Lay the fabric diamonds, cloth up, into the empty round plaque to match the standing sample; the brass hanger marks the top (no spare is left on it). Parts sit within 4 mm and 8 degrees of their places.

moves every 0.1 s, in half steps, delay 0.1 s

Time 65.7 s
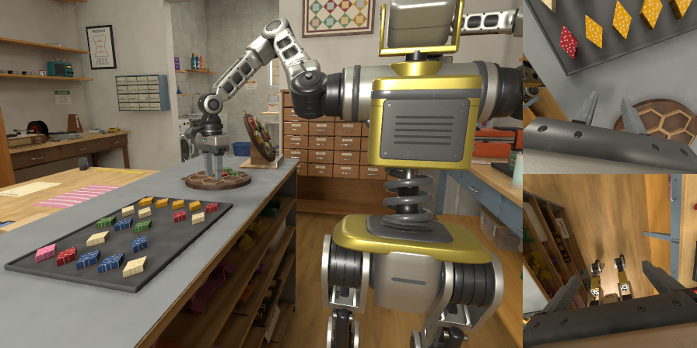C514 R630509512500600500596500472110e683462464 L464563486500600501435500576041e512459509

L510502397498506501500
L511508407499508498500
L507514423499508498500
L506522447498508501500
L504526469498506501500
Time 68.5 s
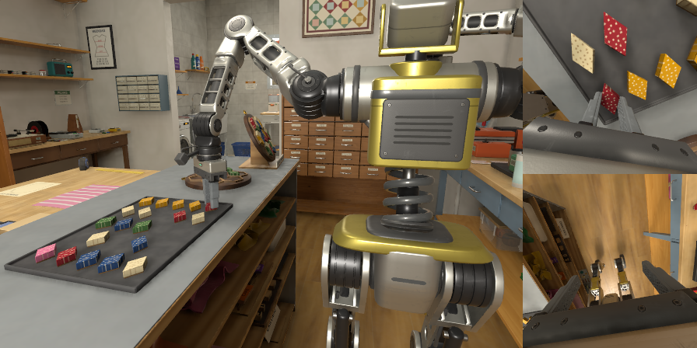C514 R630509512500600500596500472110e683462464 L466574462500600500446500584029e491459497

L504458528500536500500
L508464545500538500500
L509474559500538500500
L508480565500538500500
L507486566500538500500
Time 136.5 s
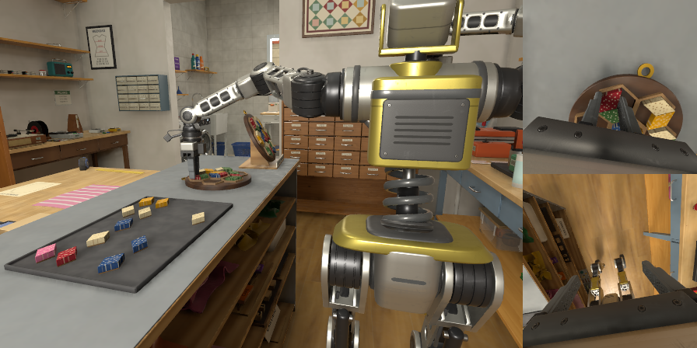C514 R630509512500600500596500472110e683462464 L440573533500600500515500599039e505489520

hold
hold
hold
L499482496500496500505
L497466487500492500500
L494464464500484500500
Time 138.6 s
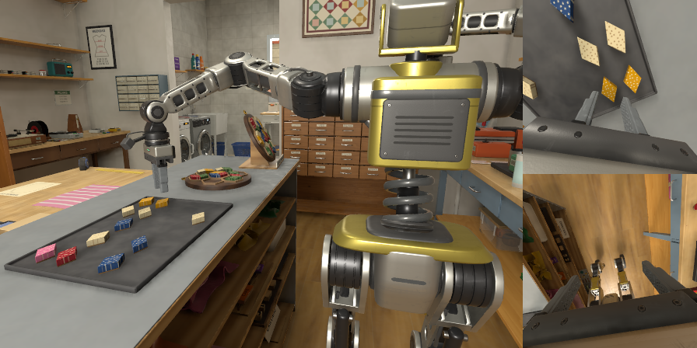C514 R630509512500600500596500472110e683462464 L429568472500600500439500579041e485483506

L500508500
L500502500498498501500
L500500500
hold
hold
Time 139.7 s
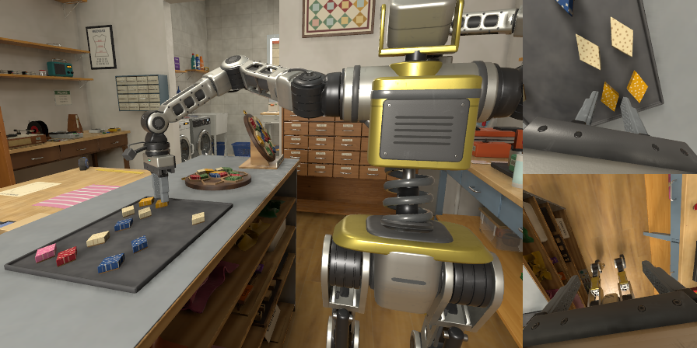C514 R630509512500600500596500472110e683462464 L429575472500600500437500578034e483486505

L500506500
L500502500
hold
hold
L500500500500500500486
hold
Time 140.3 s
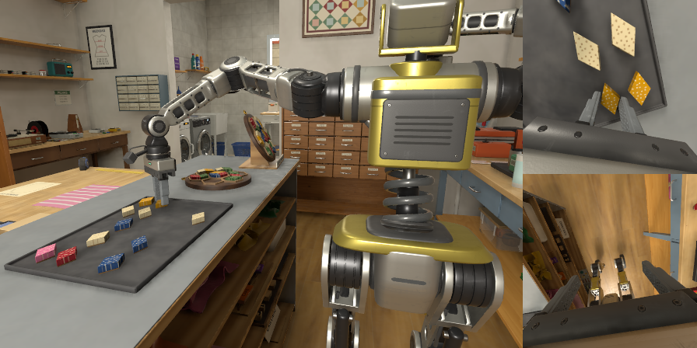C514 R630509512500600500596500472110e683462464 L429576472500600500437500578034e482486505

hold
hold
L500496500
L500482500500502500500
L502464503500508500500
L512452518500516500500
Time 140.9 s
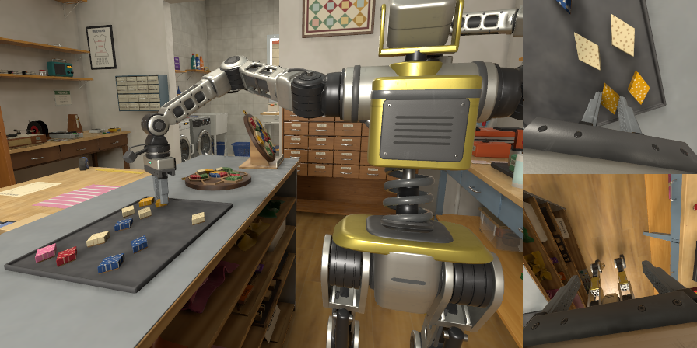C514 R630509512500600500596500472110e683462464 L429574472500600500438500578029e484485506

L521450537502524499500
L535458557500530500500
L544470572500530500500
L550480583500530500500
L550488583500530500500
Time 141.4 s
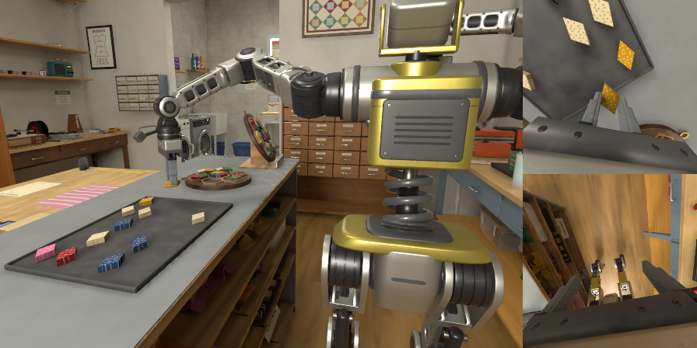C514 R630509512500600500596500472110e683462464 L437563485499600500458500591029e499478514

L550492583499530498500
L552494584500530497500
L550496585502530499500
L550498583500528500500
L544504575500528500500
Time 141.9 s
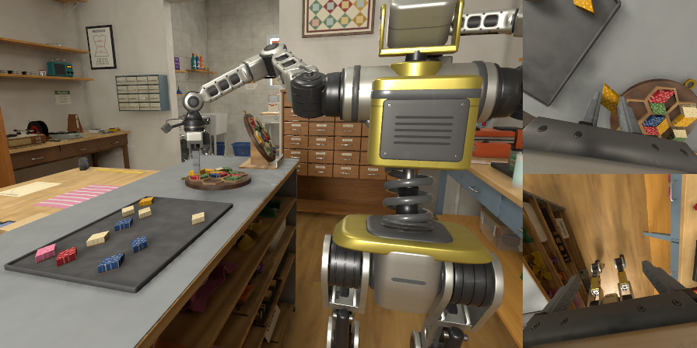C514 R630509512500600500596500472110e683462464 L451561508500600500485500599029e517475519

L537512563502530499500
L526522543502530499500
L516526526500528500500
L506522511500520500500
L501514504500512500500
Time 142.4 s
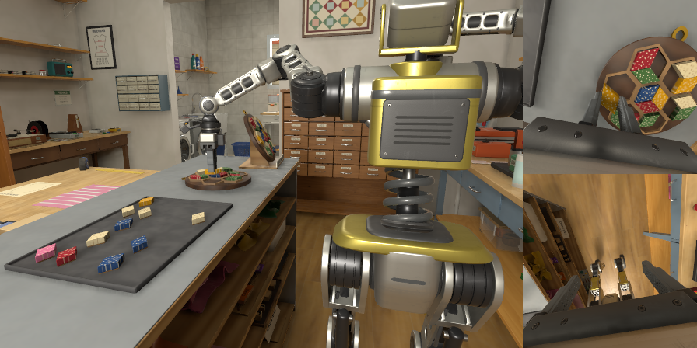C514 R630509512500600500596500472110e683462464 L459566520500600500511500599029e523477521

L499506498
L500502500
hold
L500500500
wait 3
L498508501500502500500
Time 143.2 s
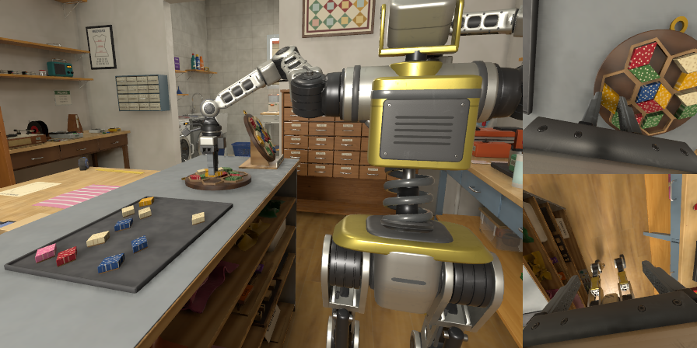C514 R630509512500600500596500472110e683462464 L459567520500600500515500599029e522478521

L498514501
L498520501
L498522501
L500520500
L500514500
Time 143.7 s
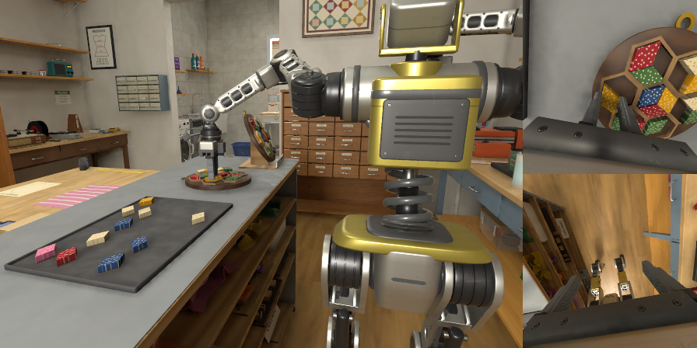C514 R630509512500600500596500472110e683462464 L459572521500600500515500599029e521480522

L499508498
L500506497500500500510
L502504499500500500507
hold
hold
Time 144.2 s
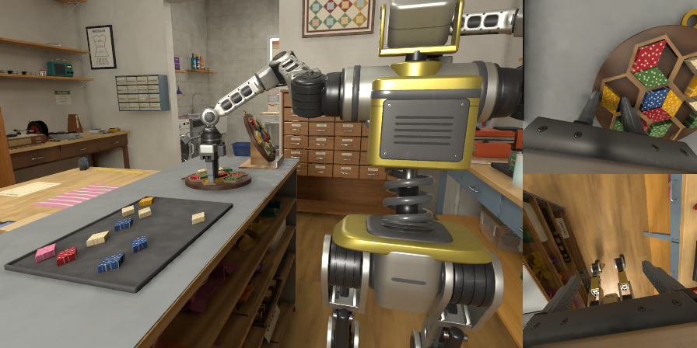C514 R630509512500600500596500472110e683462464 L459574520500600500515500599036e520481522

hold
hold
L498480494500498500505
L498464484500494500500
L492464458500484500500
L488474430500476500500
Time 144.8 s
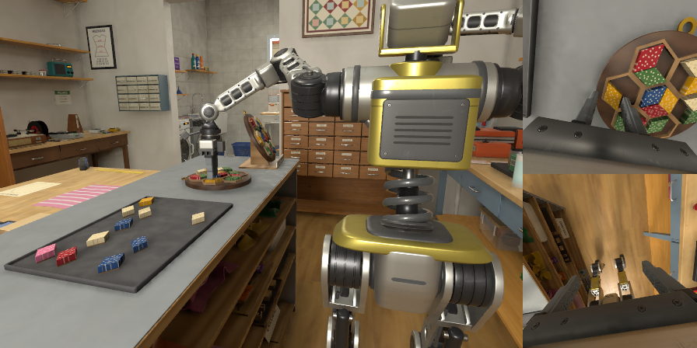C514 R630509512500600500596500472110e683462464 L458568516500600500510500600041e521478521

L483482408500474500500
L482488397500474500500
L481494392500474500500
L481496392500474500500
L481496392500474500500
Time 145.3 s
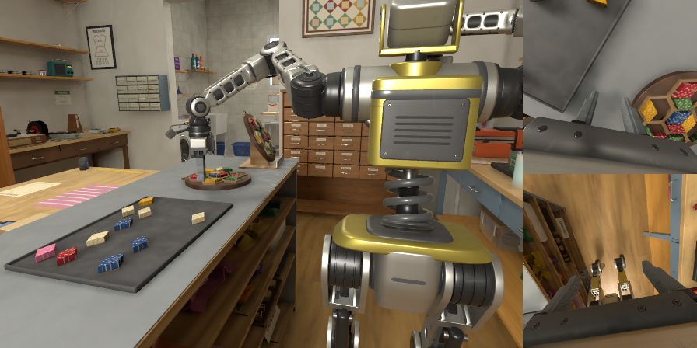C514 R630509512500600500596500472110e683462464 L453565489500600500485500599041e509474516

L481496390500474500500
L481496390499474498500
L481496392499474498500
L481496392498472501500
L481496392498472501500
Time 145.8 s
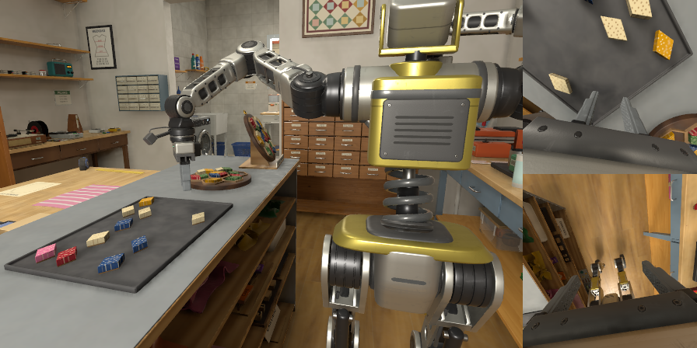C514 R630509512500600500596500472110e683462464 L447564460500600500461500592041e490476508

L481496392500474500500
L480496391500474500500
L480496391500474500500
L481498392500474500500
L481500392498474501500
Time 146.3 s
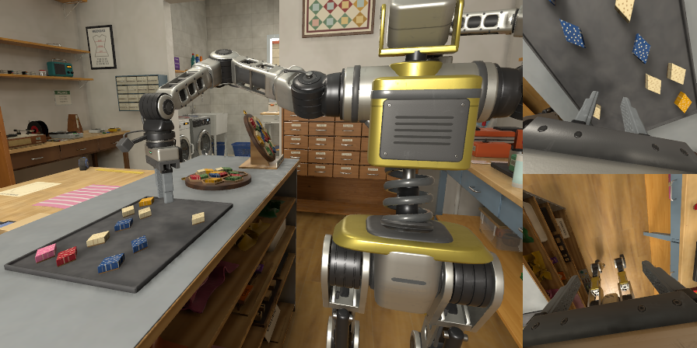C514 R630509512500600500596500472110e683462464 L442563431500600501440500580041e472484492

L481502395498474501500
L483506404500474500500
L487514419500474500500
L491522443498474501500
L493526465498474501500
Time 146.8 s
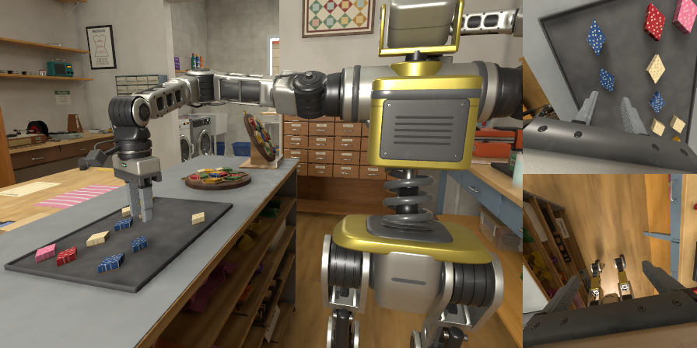C514 R630509512500600500596500472110e683462464 L438565408500600501422500563041e461497475

L496524485498482501500
L499516496500488500500
L500508500
hold
hold
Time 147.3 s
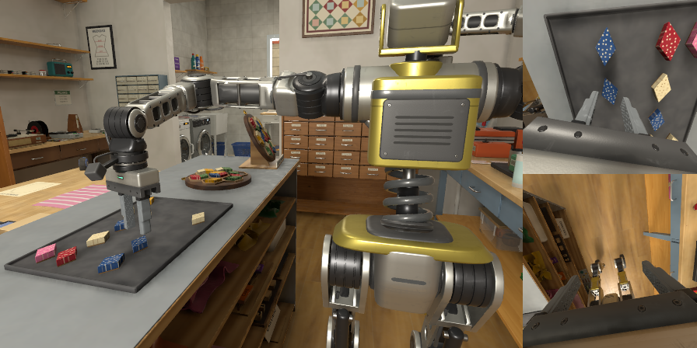C514 R630509512500600500596500472110e683462464 L437569406500600500416500555041e460499472

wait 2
L501514502500498500500
L501530502500496500500
L501534502
L500528500500500500493
L500516500
